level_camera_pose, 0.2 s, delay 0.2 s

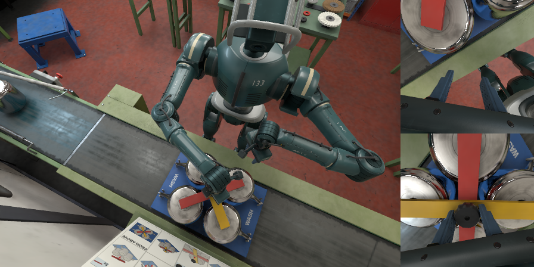R 54 782 133, 0 100 0, 56 0 -83, 43. L 219 769 279, -1 100 0, -34 0 94, 50. Base. Camera 965, 1 90 44, 100 -1 0
R514695283500600500556500417043 L555692320499600500466500594050 B500500500

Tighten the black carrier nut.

R514695283500600500462500407035
